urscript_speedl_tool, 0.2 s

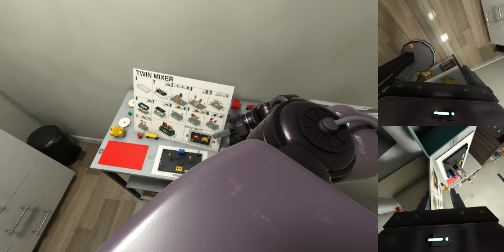R 118 584 365, -85 53 -5, -26 -49 -83, 46. L -415 495 -91, 0 100 0, -72 0 69, 110. Base. Head -46 56. Camera 688, 0 83 56, 100 0 0

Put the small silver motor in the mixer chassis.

speedl(in_tool([-0.008, -0.012, -0.020, 0.00, 0.00, 0.00]), a=5) # right
rq_move(148) # right
speedl(in_tool([0.000, 0.000, 0.000, 0.00, 0.00, 0.00]), a=5) # left
rq_move(0) # left
set_base([0.000, 0.000, 0.00])
set_head([0.00, 0.00])
